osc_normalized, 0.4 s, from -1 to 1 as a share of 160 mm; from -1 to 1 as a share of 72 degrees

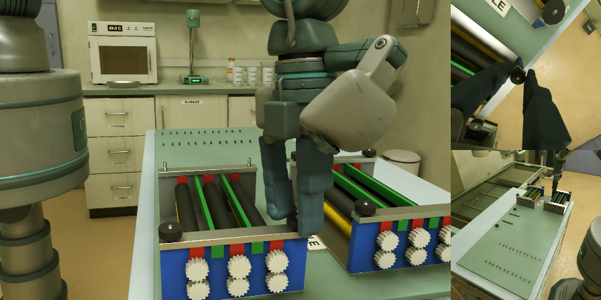R 473 -586 111, 4 -10 -99, 34 -94 11, 30. Base. Camera 296 -905 296, 24 93 -28, 97 -25 1

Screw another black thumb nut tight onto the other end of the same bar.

[0.051, 0.037, 0.039, -0.003, 0.001, 0.571, 0.34, 0.000, 0.000, 0.000]
